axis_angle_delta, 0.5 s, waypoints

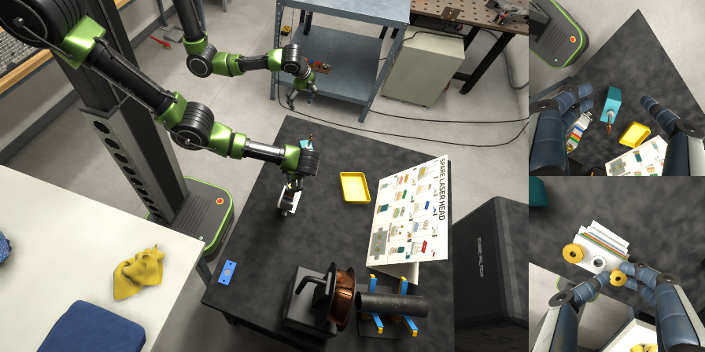R 601 -36 163, 3 -3 -100, 59 -80 5, 13, tips 0 -16 143, 12 12 144, -12 16 145. L 526 319 253, 0 0 -100, 74 67 0, 66, tips 0 42 145, 12 -41 147, -12 -41 147. Base. Camera 660 -607 1054, -16 54 -83, 94 33 4

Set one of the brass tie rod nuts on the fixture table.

right position: -0.2 -0.2 0.1; rotation: -0.03 -0.04 1.00 76.1; gripper: 0.0; thumb: 0.0 2.9 -1.7; index: 0.0 -1.8 -0.8; middle: 0.0 -2.4 -1.1
left position: 0.0 0.0 0.0; gripper: 6.6; thumb: 0.0 0.0 0.0; index: 0.0 -0.1 0.0; middle: 0.0 -0.1 0.0
base: 0.0 0.0 0.0
